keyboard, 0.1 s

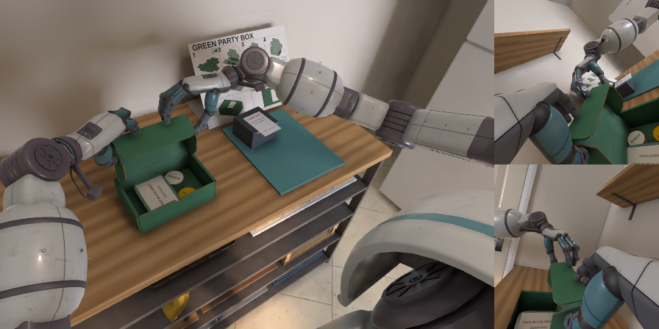R -122 571 710, -40 82 -41, -86 -49 -14, 68, tips 19 16 153, 31 103 155, 6 105 154. L -257 568 604, 3 83 56, -38 53 -76, 62, tips 20 -18 153, 29 -100 155, 6 -100 154. Base. Camera 1650, 7 71 70, 100 -9 0

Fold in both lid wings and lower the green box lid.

R> a1 s2 L> d2 r1 x3 thumb -1 2 0
